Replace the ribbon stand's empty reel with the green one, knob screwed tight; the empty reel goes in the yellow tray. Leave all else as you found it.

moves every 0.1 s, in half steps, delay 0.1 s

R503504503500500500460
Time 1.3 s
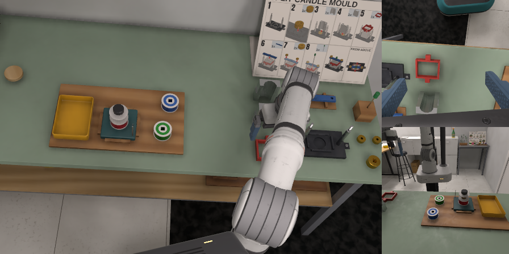C558 R585758403500600500401500486110e555678320

R490504507500504500460
R471508513500512500460
R444510523500522500460
R424514532500532500460
R410516538500538500464
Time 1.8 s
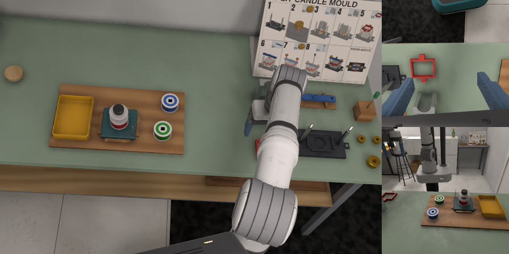C558 R577759406500600500400500497083e555678320

R402516540501540502500
R400516541501540502500
R401518538501540502500
R402520540501540502500
R400518541501540502500
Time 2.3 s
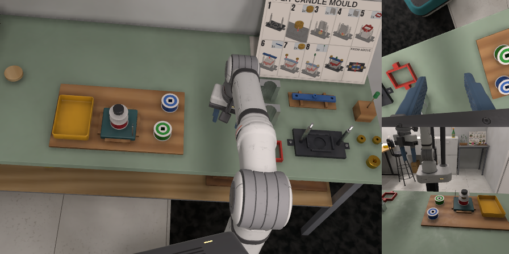C558 R551763415501600500405501532052e554679326

R400518541501540502500
R399520539501540502500
R401522538502540504500
R402522540502540504500
R402522540499540503500
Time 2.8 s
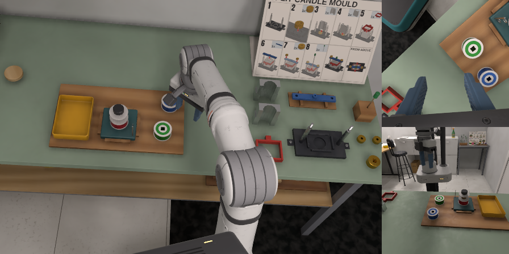C558 R525767424501600500422500563052e549681338

R402524540499540503500
R402526540501540502500
R402526540501540502500
R401528538501540502500
R403532539501540502500
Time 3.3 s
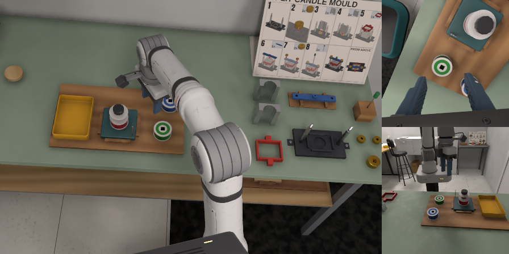C558 R497773435501600500453501588052e536687355

R407536537501540502500
R411538536501538502500
R426538531501532502500
R447534524501524502500
R472522515501516502500
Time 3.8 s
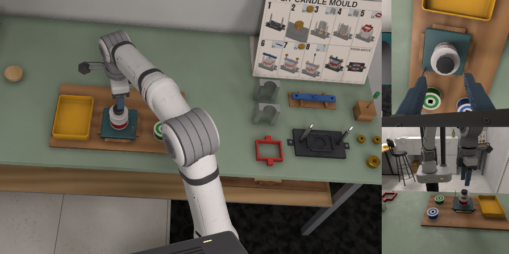C558 R476782442501600500481500598052e524697366

R490510507
hold
hold
hold
R502504504
R504508500500502500500
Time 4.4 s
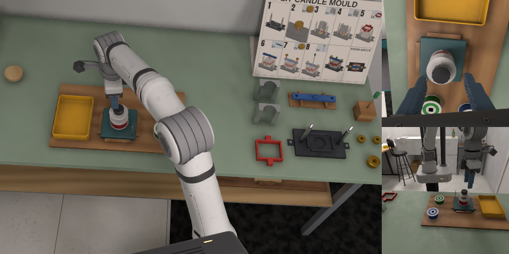C558 R474783443500600500484500599052e523697367

R512520497500514500500
R519534494500526500500
R517548494498534501500
R512554497498536501500
R506552499500534500500
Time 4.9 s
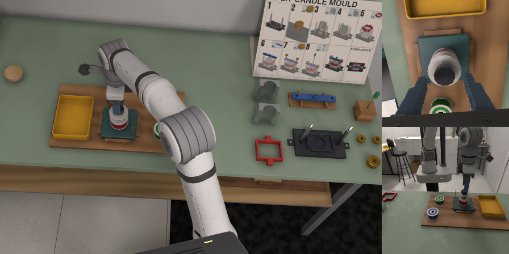C558 R477790441500600500503500600052e524697367

R504540500500526500500
R502524499500514500500
R501510502
hold
hold
hold
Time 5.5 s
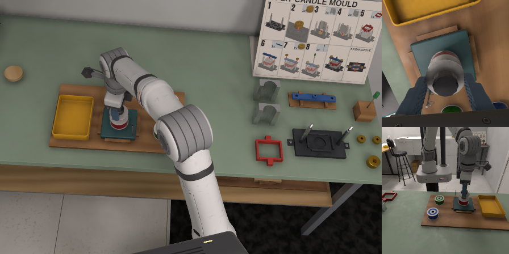C558 R478797441500600500519500598052e523699369

hold
R503504503
R504506505
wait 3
R500502500500500500460
R499502498500500500460
R502502499500500500460
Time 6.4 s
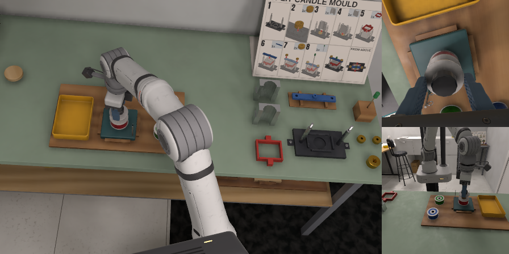C558 R478797441500600500519500598047e523699369

R503502501500494500460
R503504501500456500465
R503504501500414500500
R503502501500392500500
R503502501500388500500
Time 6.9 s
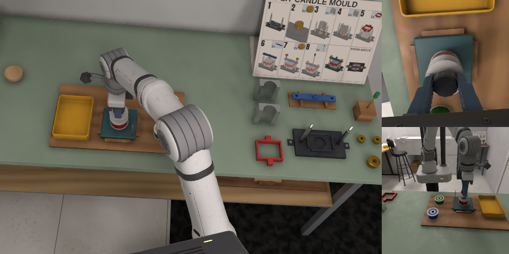C558 R478797441500600500480500598032e523699369

R503502501499388498500
R503502501499388498500
R503502501499388498500
R503502501499388498500
R503502501499386498500
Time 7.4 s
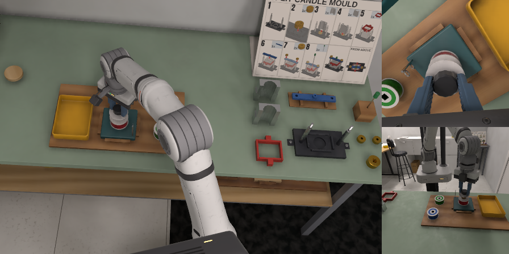C558 R478797441499600500411499545032e523699369

R503502501501386497500
R503502501501388497500
R503502501501388497500
R503502501501388497500
R503502501501388497500
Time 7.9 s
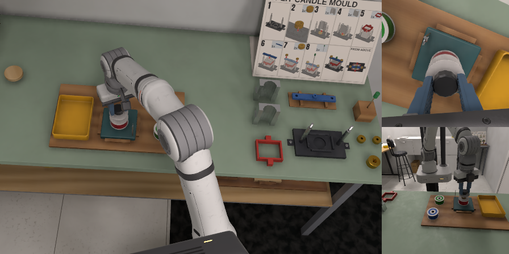C558 R477797441499600500414499449032e523699369

R503502501501388497500
R503502501502388499500
R503502501502388499500
R503502501502388499500
R503502501502388499500
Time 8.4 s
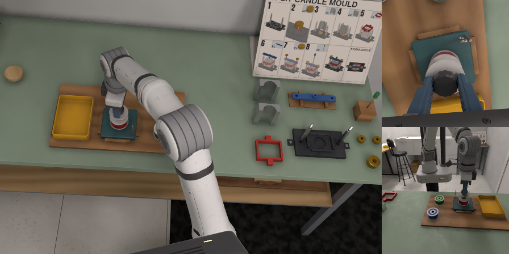C558 R477797441500600499507499400032e523699369

R503502501503386501500
R503502501503386501500
R503500501503388501500
R503500501503388501500
R503498501503388501500
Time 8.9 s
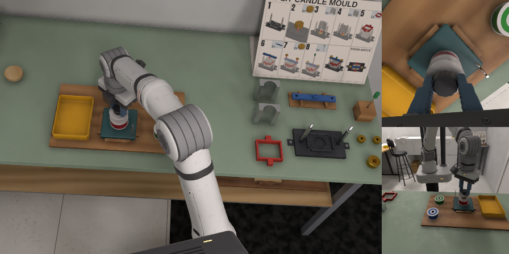C558 R478797441500600499583499444032e523699369

R503498501501388502500
R503498501501396502500
R503498501501432502500
hold
R503498501501496502500
